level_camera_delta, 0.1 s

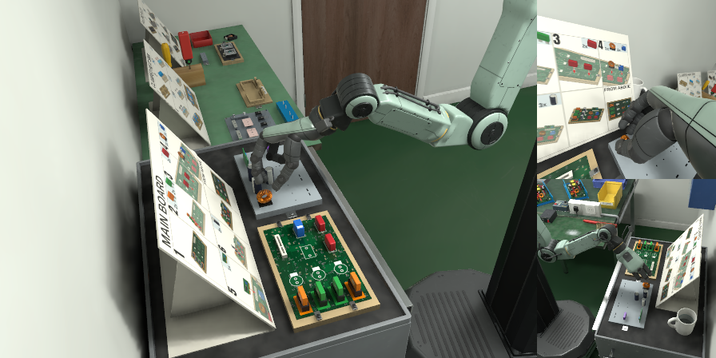R -47 625 805, -34 90 -29, -82 -12 56, 19, tips 20 37 149, 31 75 150, 8 75 150, -14 48 80. Camera 710, -5 61 79, 100 8 0

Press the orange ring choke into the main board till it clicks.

R498502504498517503499t500500500i500500501m500500500r500499500
